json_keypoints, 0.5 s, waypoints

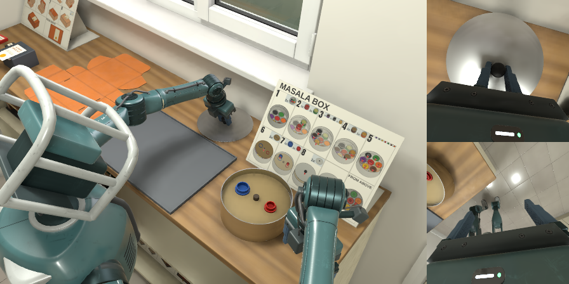R 442 -237 289, 0 0 -100, 0 -100 0, 110. L 643 503 22, 32 12 -94, 37 -93 0, 29. Base. Camera 86 -553 1035, 31 65 -69, 90 -43 0
{"right": {"points": [441.9, -237.5, 409.5, 441.9, -172.5, 289.5, 441.8, -302.5, 289.4]}, "left": {"points": [604.7, 488.2, 134.7, 651.7, 480.3, 21.9, 633.6, 525.7, 21.8]}, "base": [0.0, 0.0, 0.000]}

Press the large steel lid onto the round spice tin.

{"right": {"points": [441.8, -237.6, 409.5, 441.8, -172.5, 289.6, 441.7, -302.5, 289.5]}, "left": {"points": [561.6, 466.1, 208.9, 603.6, 471.5, 96.1, 596.1, 490.4, 96.1]}}
